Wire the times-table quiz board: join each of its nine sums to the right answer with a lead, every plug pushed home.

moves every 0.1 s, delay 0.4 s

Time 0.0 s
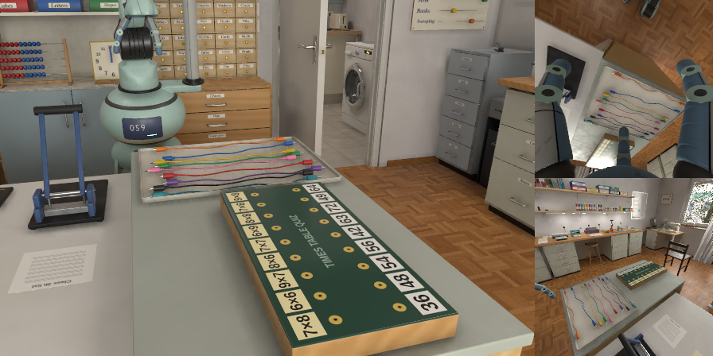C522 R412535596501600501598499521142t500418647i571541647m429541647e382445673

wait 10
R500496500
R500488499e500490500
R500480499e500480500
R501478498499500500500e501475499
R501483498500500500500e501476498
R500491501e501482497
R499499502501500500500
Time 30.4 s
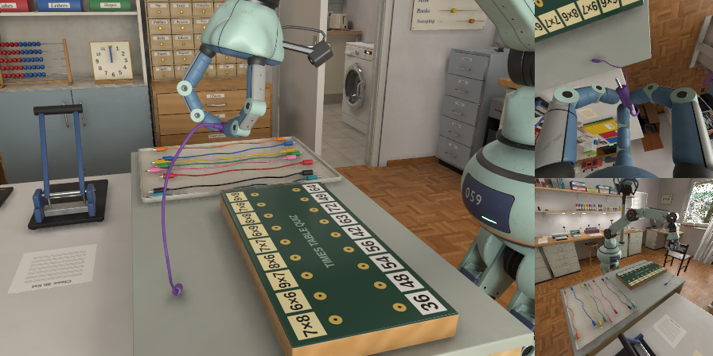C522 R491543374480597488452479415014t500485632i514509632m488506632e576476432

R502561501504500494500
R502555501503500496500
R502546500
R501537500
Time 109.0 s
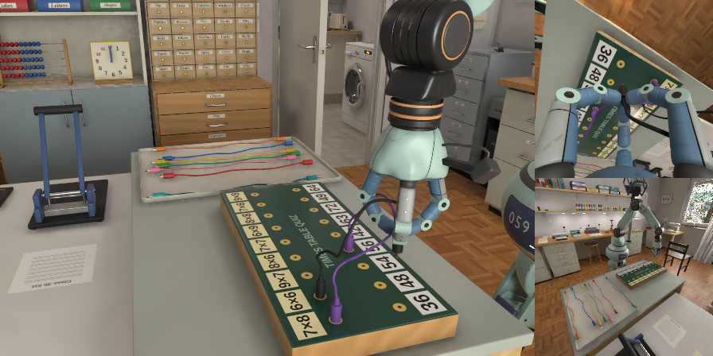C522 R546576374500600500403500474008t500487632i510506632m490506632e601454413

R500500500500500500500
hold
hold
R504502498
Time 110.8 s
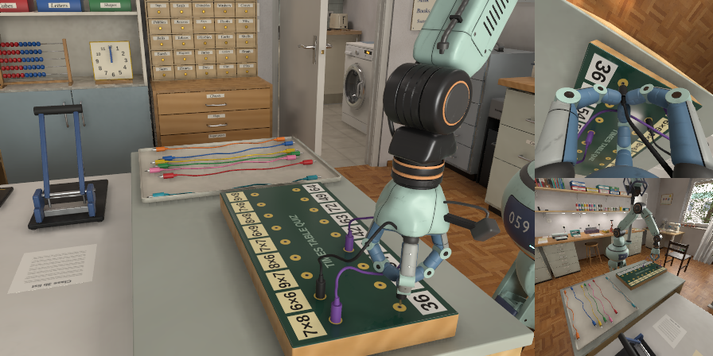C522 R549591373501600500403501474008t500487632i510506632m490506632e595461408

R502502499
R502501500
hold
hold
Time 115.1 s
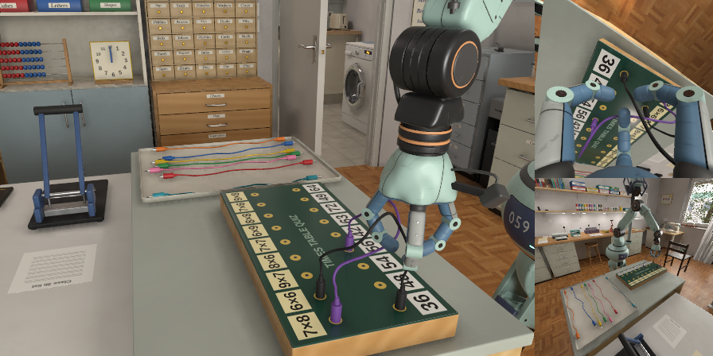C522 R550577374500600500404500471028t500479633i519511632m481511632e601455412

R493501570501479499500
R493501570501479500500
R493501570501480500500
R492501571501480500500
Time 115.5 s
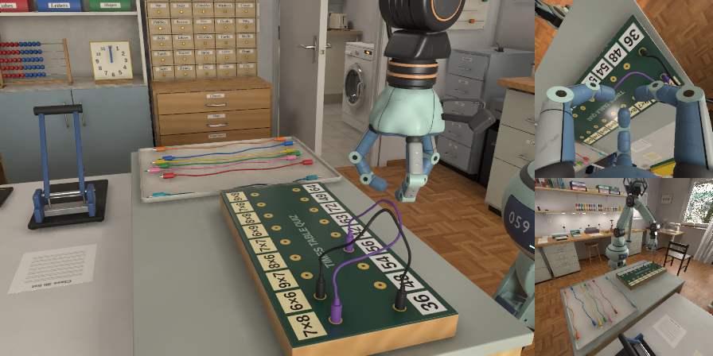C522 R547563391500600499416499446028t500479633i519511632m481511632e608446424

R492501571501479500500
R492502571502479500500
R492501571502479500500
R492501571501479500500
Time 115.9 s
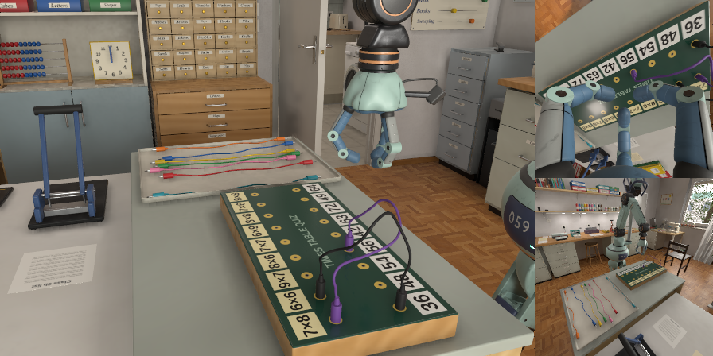C522 R544563422500600499437499422028t500479633i519511632m481511632e609444435

R493502572501479500500
R493502571501480500500
R492505571502479500500
R492510568502479500500
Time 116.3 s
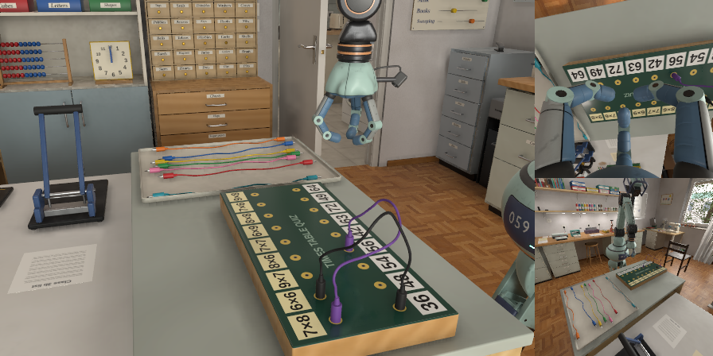C522 R540563453500600499465499407028t500479633i519511632m481511632e607444445

R493521559501483500500
R494533549501488500500
R495543537501494500500
R496549527
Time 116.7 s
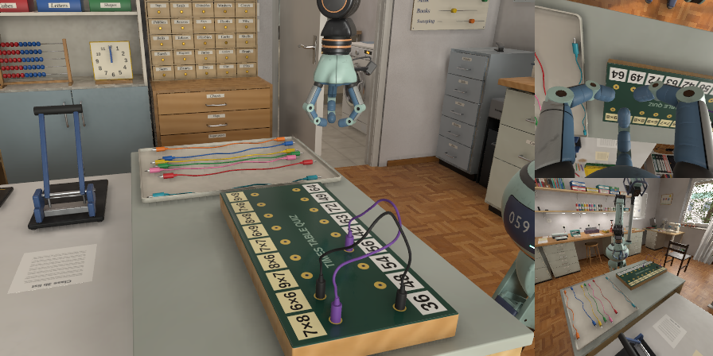C522 R537564484500600499496499400028t500479633i519511632m481511632e602449457

R497548518
R498543513
R498533509
R499522506
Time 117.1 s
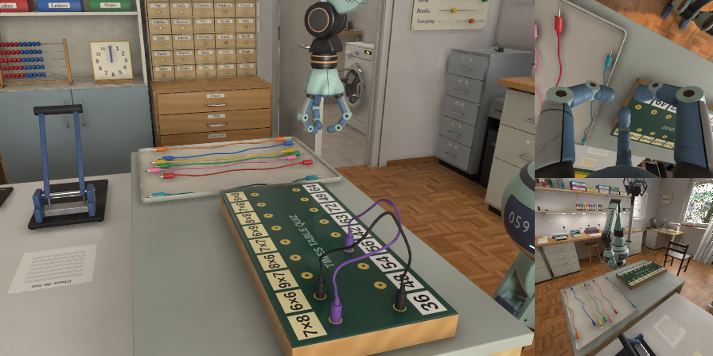C522 R534577505500600499515499401028t500479633i519511632m481511632e593459470

R500511503
hold
hold
hold
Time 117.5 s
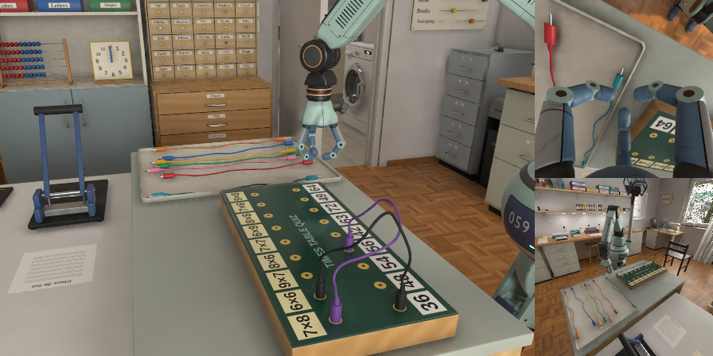C522 R533595511501600499515499401028t500479633i519511632m481511632e585471477

R495507498501499498500
R491515496502498495500
R492518497502499494500
R495518499502499495500
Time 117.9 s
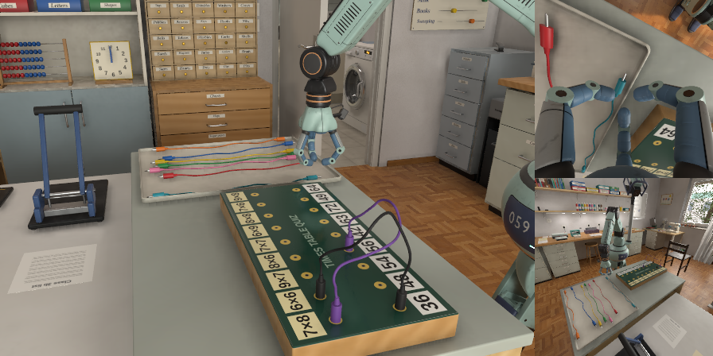C522 R533598512500600500514500401028t500479633i519511632m481511632e584472478

R498514499501499497500
R500511500
R500506500
hold
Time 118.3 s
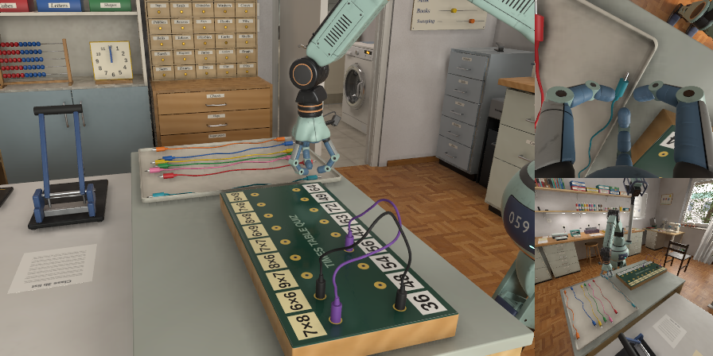C522 R531604511507600502516501401028t500479633i519511632m481511632e580478478

hold
Rm498500502
hold
R500502502
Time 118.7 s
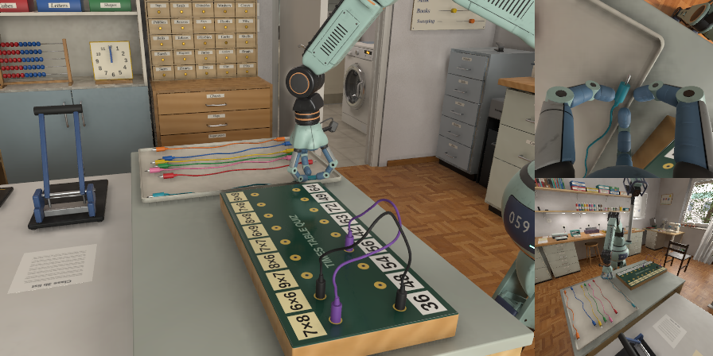C522 R530607511508600503517501401027t500479633i519511632m482511631e577482478

R499504505m498500503
R499506507
R499507508m497499503
R498507509m495498504
R498505507i500500501
R499504504
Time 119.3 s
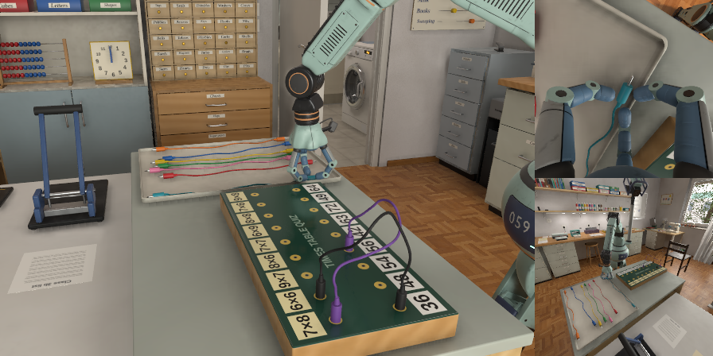C522 R530608512508600503517501402027t500479633i519511632m483512631e577482479

hold
hold
Rt500505500i496497500m504497501
Rm505497500
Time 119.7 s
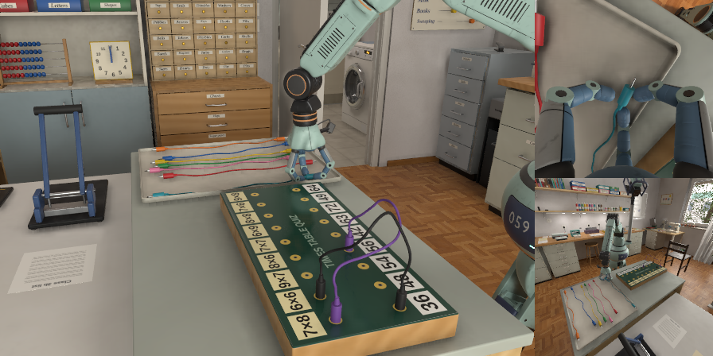C522 R529609515508600502517501401027t500479633i519511632m481510633e577485481

Rt500505500i496497500
Rt500504500i495498500m505498500
Rt500499499i499500499m501500499
Rt500501498i497498497m503498498
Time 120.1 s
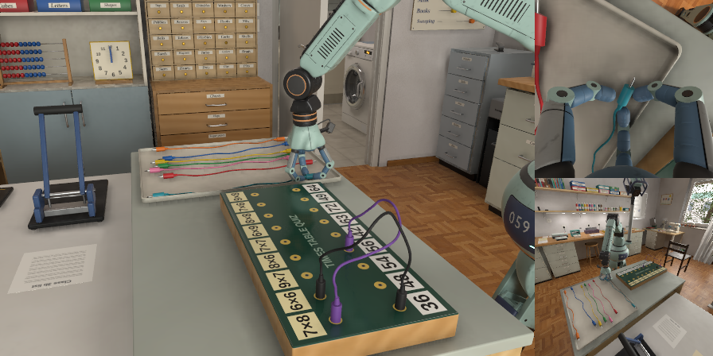C522 R529609515508600503517501401023t500481633i518510633m483509633e577485481

hold
R500498500t500503499i497497499
R500495500i498498500
R500492500t500503499i499498500
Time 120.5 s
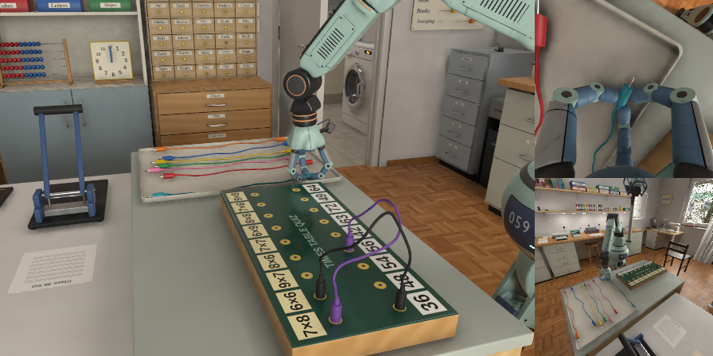C522 R529609515509600503517501401017t500483633i514509633m487508632e577485481

R500490500m501498500
R501485500499500503500i499497499
R501481500499500505500i497498498m503498499
R501479500498500506500
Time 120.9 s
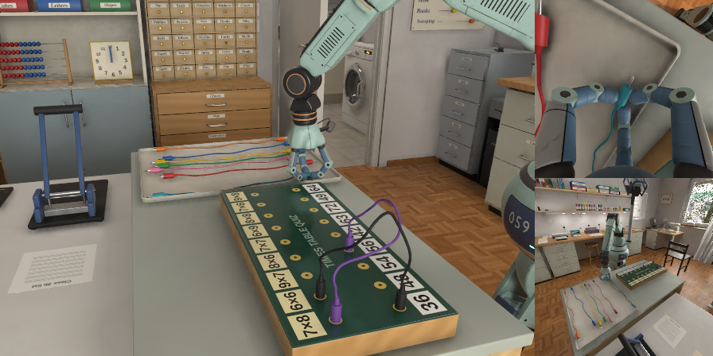C522 R529608515509600503517501401015t500483632i513508632m488507631e577485481

R501481500498500505500
R501488500499500503500
R500496500
hold
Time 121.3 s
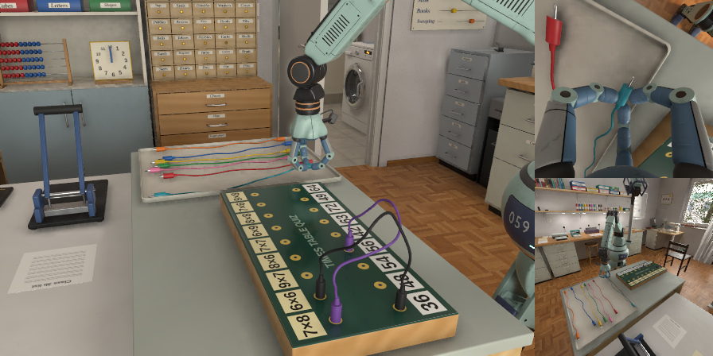C522 R529602515505600502517501401014t500483632i513508632m488507632e580479480

hold
hold
R495494497500501500500
R489487494
R481476489
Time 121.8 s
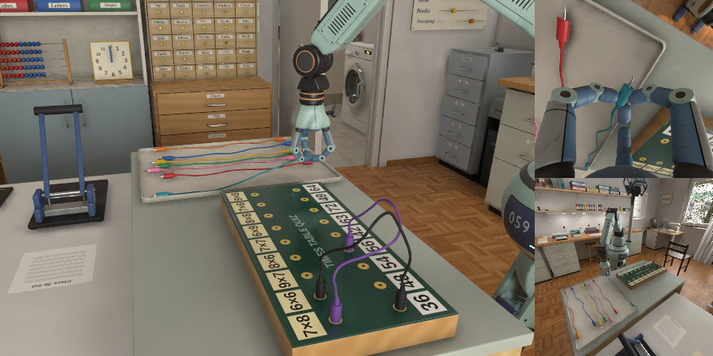C522 R529597515500600500517500401013t500483632i512508632m489507632e583475479

R474466485500501500500
R466456481500502500500
R461450478500502500500
R458447476500502500500
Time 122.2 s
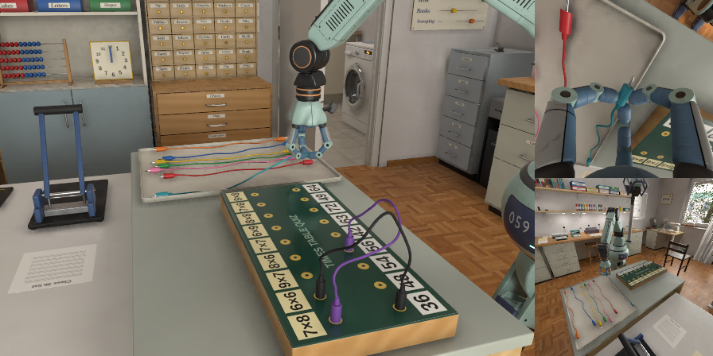C522 R526593513500600500516500401013t500483632i512508632m489507632e583474478

R457446476499502500500
R458447476499502500500
R459448476500502501500
R459448473502502507500
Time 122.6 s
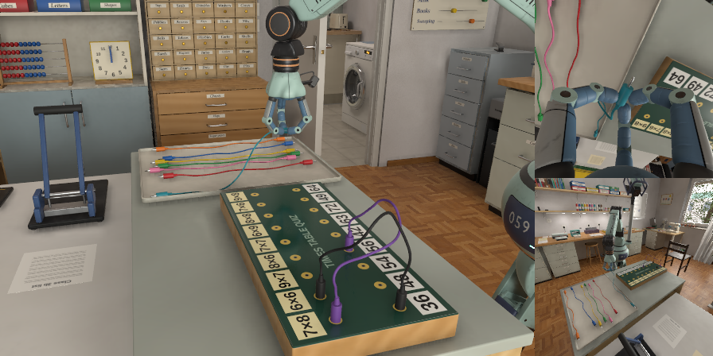C522 R511573505500600501514501401013t500483632i512508632m490507632e582471472

R461451468503502512500
R467458457502502513500
R473468446500502511500
R480479437499502507500
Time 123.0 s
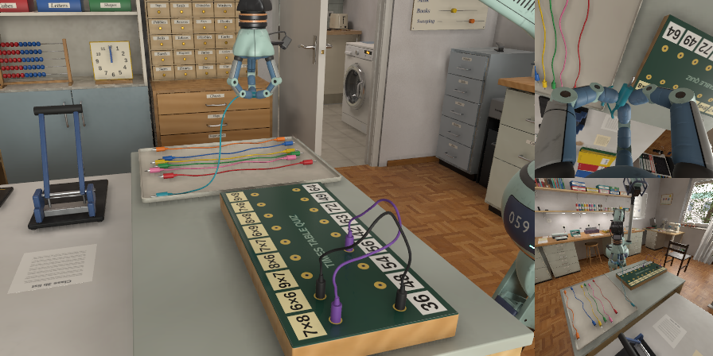C522 R492550494498600501511501401013t500483632i512508632m490507632e577476467

R487488432498501504500
R494494430497501501500
R500496431497502499500
R506498433497502497500
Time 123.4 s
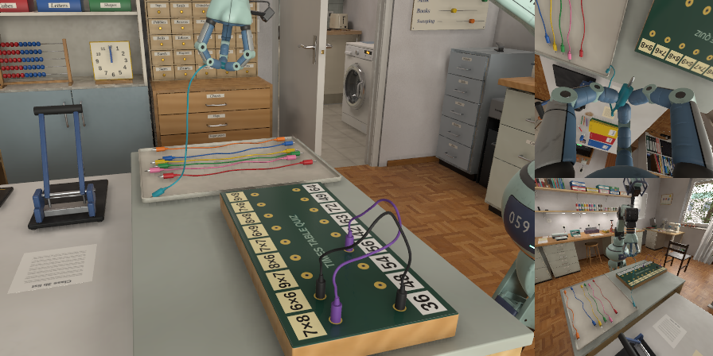C522 R480534477483598503508505400013t500483632i512508632m490507632e576473457

R511499433497501496500
R514499434497501495500
R516499435498501496500
R516500436498502497500
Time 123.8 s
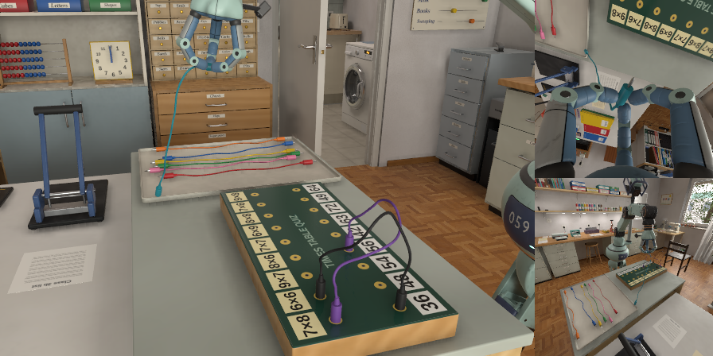C522 R477530443481598501504502400013t500483632i512508631m490507631e576471444

R516502435498502497500
R515509438499501497500
R513520445499501497500
R508541465500501495500
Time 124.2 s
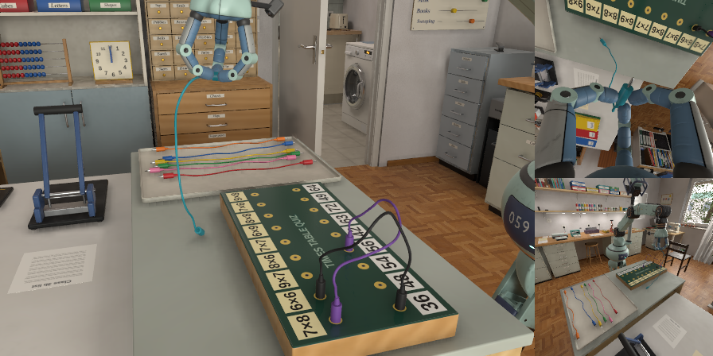C522 R484530414488599498502499400013t500483632i512508631m490507631e578471432

R502558486501500494500
R498568497501500494500
R498568500501500496500
R499566500
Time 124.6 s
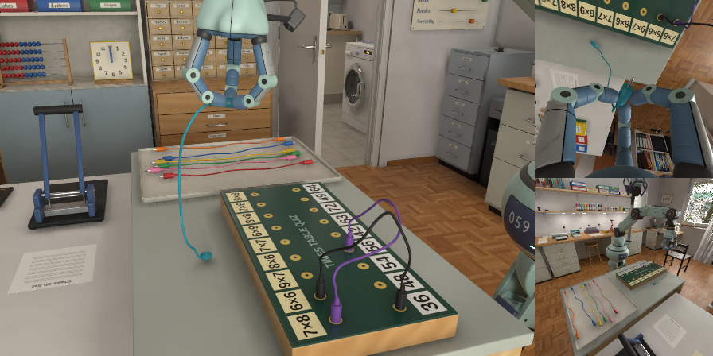C522 R491536388492600498500498400013t500483632i512508631m490507631e578473420

R499565500
R499563500
R499557500
R500548500
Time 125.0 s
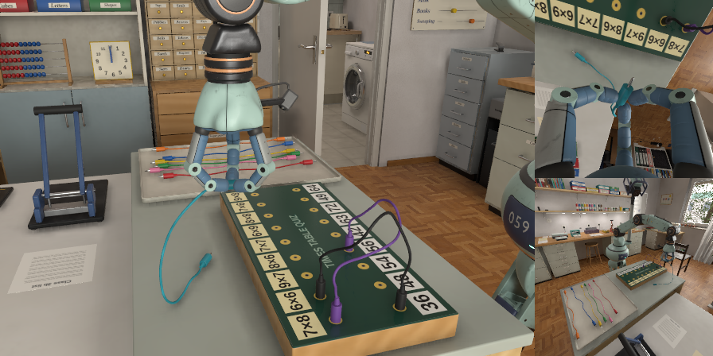C522 R491566387500600500500500400013t500483632i512508631m490507631e572485416

R500538500
R500528500
R500520500
R499510500
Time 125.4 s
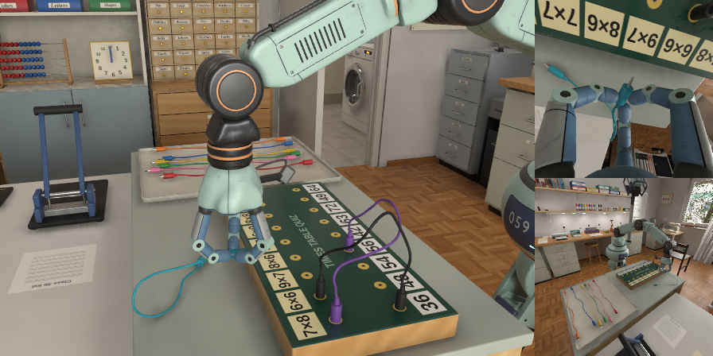C522 R491592387500600500500500400013t500483632i512508631m490507631e568496414

hold
R500500500
Rt500504498i499497499
R499500500
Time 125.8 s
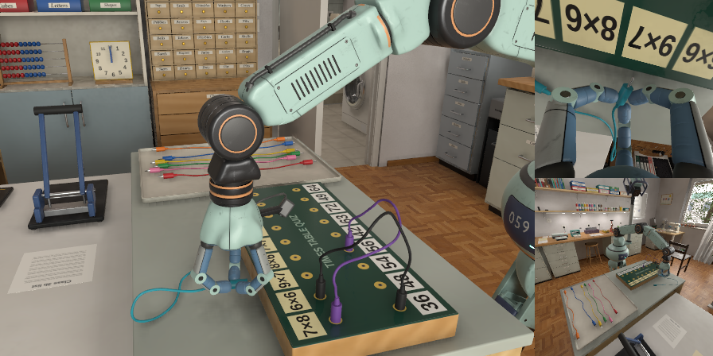C522 R491603387500600500500500400012t500483632i512508631m490507631e566504414

R492500498
R484501496
R478505494499499503500
R477509494498499505500
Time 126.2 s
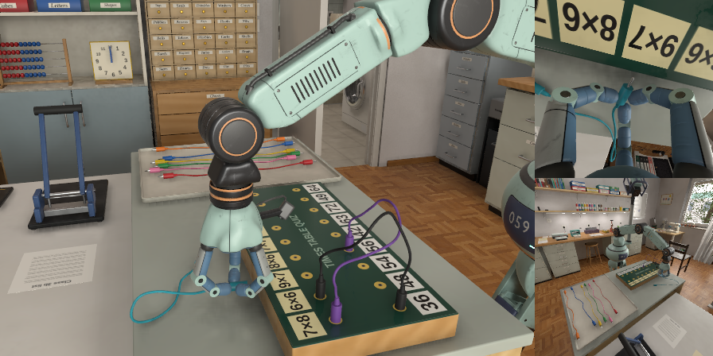C522 R491604387499600500500500400012t500484632i512508632m490507631e566504414

R484513496498500505500
R493516498
R497510499499500502500
hold
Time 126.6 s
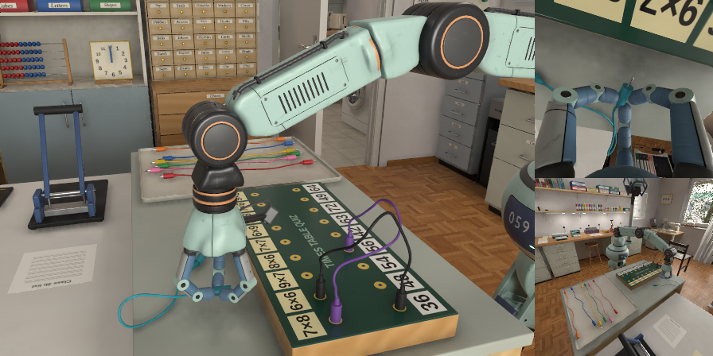C522 R483605385497600499501499400012t500484632i512508632m490507631e564514413

hold
hold
Rt500502499i499498499m500498500
Rt500501500i500499500m500499500
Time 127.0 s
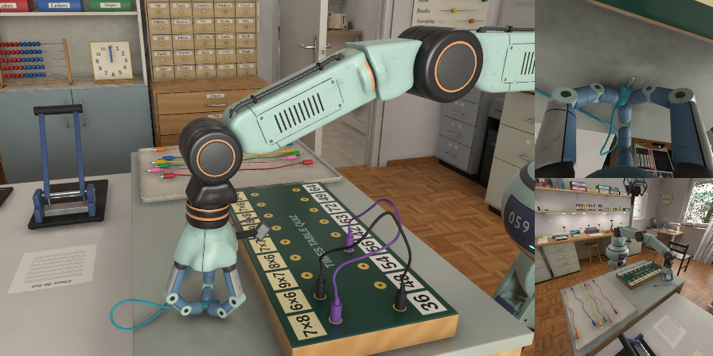C522 R480610384493600497500497400012t500484632i512508632m490507631e563522413

Rt500499500i501501500m499501500
Rt500497500i503502500m497502500
Rt500495500i505503500m495503500
Rt500495500i506502501m493503501
Rt500497500m494502501
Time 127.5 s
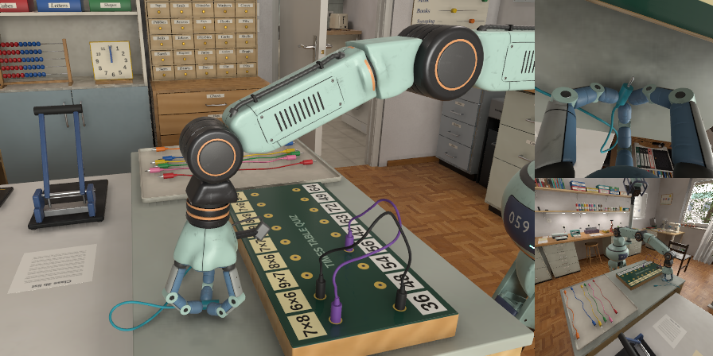C522 R480610384493600497500497400013t500484633i512508632m490507631e563521413

hold
hold
hold
Rm499500500
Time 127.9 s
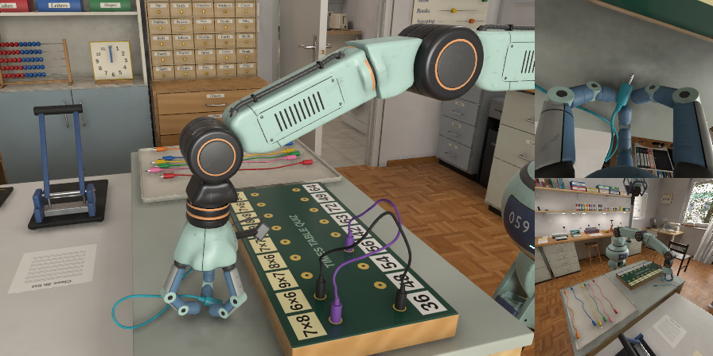C522 R480610384493600497500497400022t500479633i516511632m486509632e563521413

R500495500
R500488500501500499500
R501481500
R501479500500499499500
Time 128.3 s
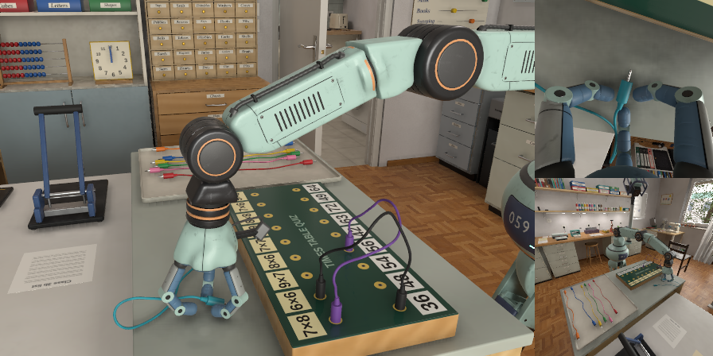C522 R480610384493600497500497400027t500478633i518511633m482510632e563521413

R502481500501495499500
R504487500501491498500
R503492499501493498500
hold
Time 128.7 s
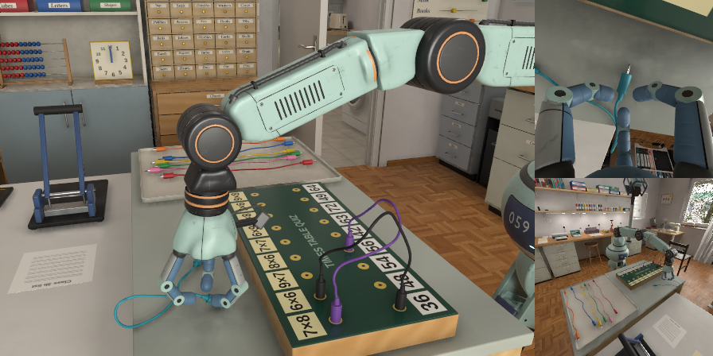C522 R480604384494600498501498400027t500478633i518511633m482510632e563519413

hold
hold
R506505496501508498500
R511510492502516495500
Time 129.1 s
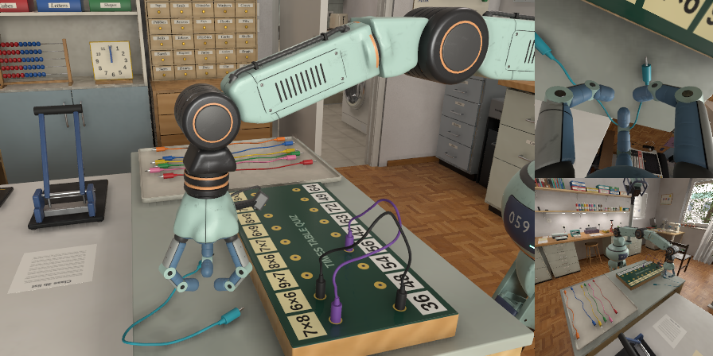C522 R481599384496600498510499400027t500478633i518511633m482510632e564516413

R514514490504521494500
R515516489504523495500
R511516492503515497500
R505515497502506499500
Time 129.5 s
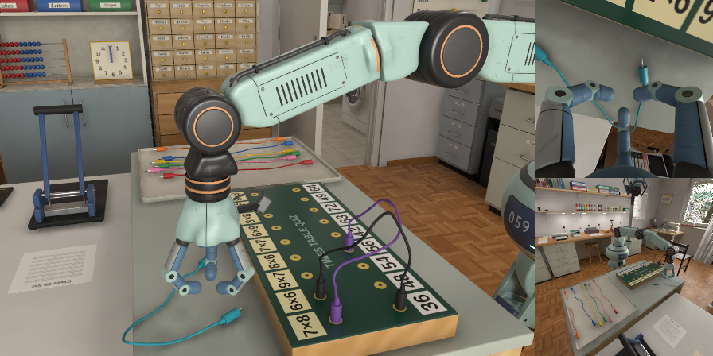C522 R483600382499600500502500400027t500478633i518511633m482510632e564517412

R501514499501501501500
R500510499501500502500
R501505500
hold
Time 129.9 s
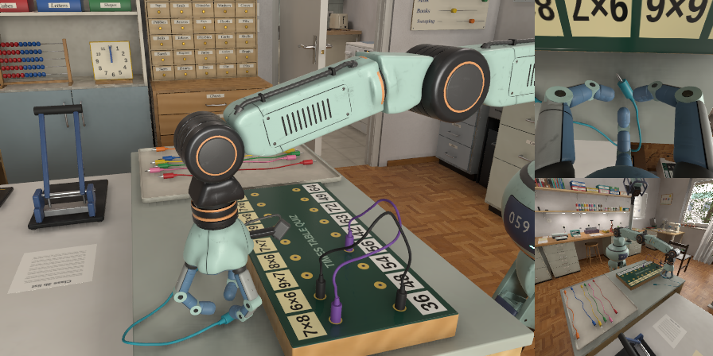C522 R489607379505600505476506403027t500478633i518511633m482510632e564528409

hold
hold
hold
R499501500
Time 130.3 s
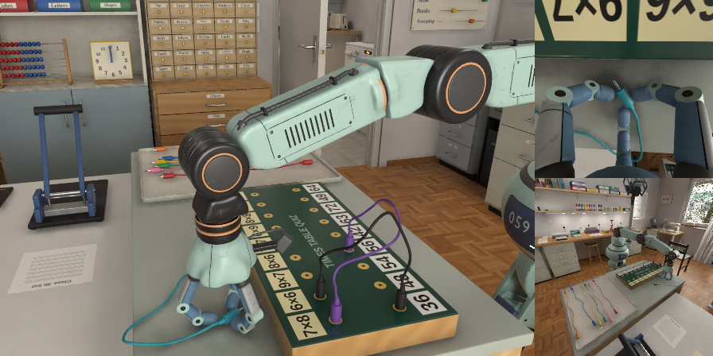C522 R489611379504600506476507403027t500478633i518511633m482510632e565528408

hold
hold
hold
hold
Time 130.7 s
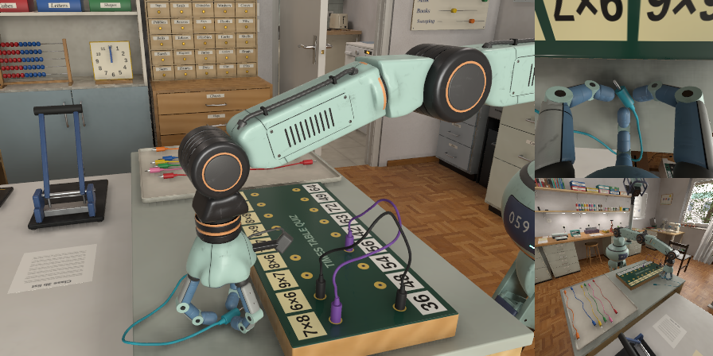C522 R489610379504600506476507403027t500478633i518511633m482510632e565528408

Rt500505500i496497500m504498500
hold
Rt500505500i496497500m504498500
Rt500504500i495497500m504498500
Rt500499500i500500499m504498500
Ri500500499m504498500
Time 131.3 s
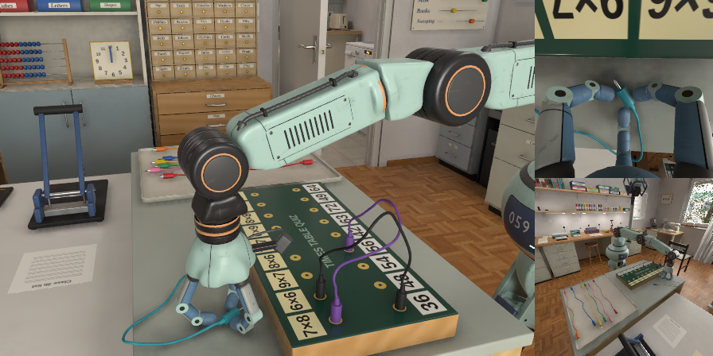C522 R489611379504600506476507403027t500478633i518511633m482510632e565529408

Rt500501499i497498498m501499499
Rt500504498i494497497m503499497
R500499500t500503499i495498498m501499498
R500497500
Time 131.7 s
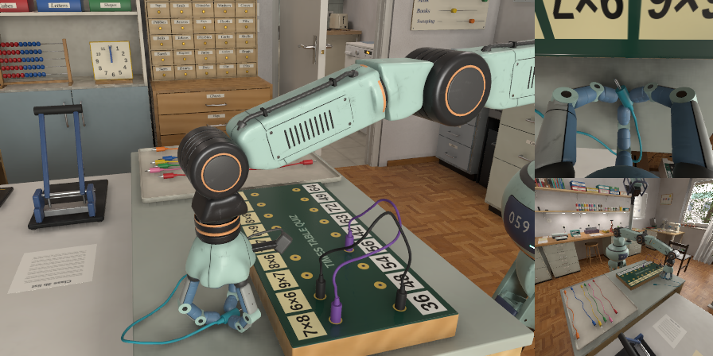C522 R489611379504600506476507403017t500483633i515508633m486508633e565529408

R500495500m502500499
R500492500
R501487500499500500500
R501481500499500501500
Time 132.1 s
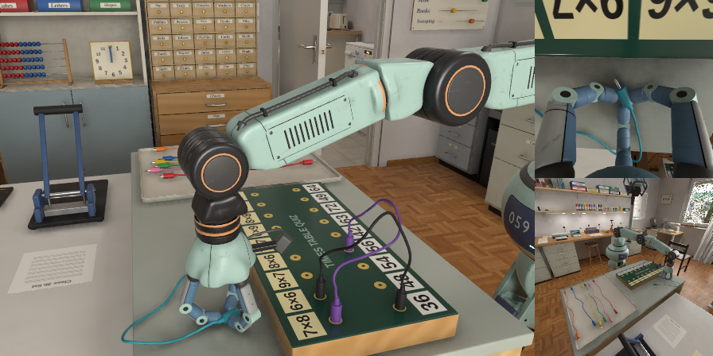C522 R489611379504600506476507403015t500483632i514508632m487507632e565529408

R500471501499500501500
R501461501499502501500
R502456505499508501500t500502499i496497498
R503456511499517501500
